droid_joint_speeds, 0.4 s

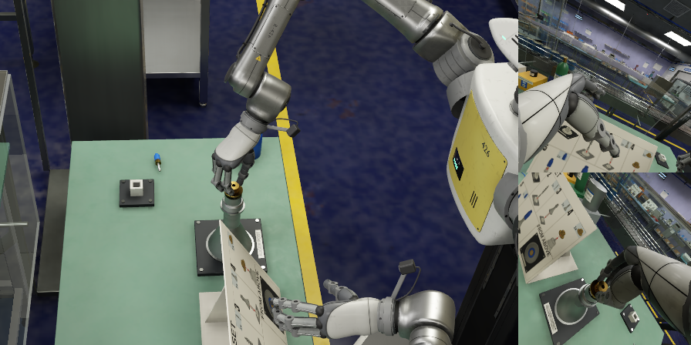R joints 112 58 -128 105 -100 17 -134, 603 -154 232, 0 0 -100, 84 55 0, 18, tips 16 32 134, 26 67 136, 7 67 136, -11 44 70. L joints 7 47 23 130 -119 63 -108, 535 277 395, 46 -77 -44, -88 -46 -12, 104, tips 9 10 133, 25 -112 135, 6 -113 135, -11 -113 131. Torso joints 788. Base. Camera 818 1113 1595, -15 -68 -72, -99 14 7

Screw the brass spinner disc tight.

[-0.12, -0.02, 0.39, 0.21, -0.75, 0.82, 1.41, 0.97, 0.001, 0.006, -0.003, -0.001, -0.007, -0.004, -0.001, -0.006, -0.003, 0.000, 0.000, -0.007, 0.00, 0.00, 0.00, 0.00, 0.00, 0.00, 0.00, 0.00, 0.000, 0.000, 0.000, 0.000, 0.000, 0.000, 0.000, 0.000, 0.000, 0.000, 0.000, 0.000, 0.000, 0.000, 0.000, 0.000]
